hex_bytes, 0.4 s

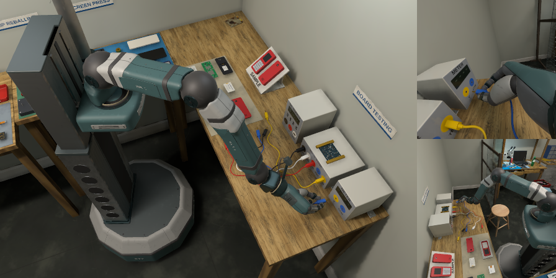R 343 1057 465, 83 51 22, 26 -2 -96, 0, tips 16 36 124, 16 58 126, 7 44 65. Base. Camera 1908, -2 83 56, 100 2 0

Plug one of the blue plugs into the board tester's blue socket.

8397747978067EF818FFF80080080080080080080180E7F4800800800
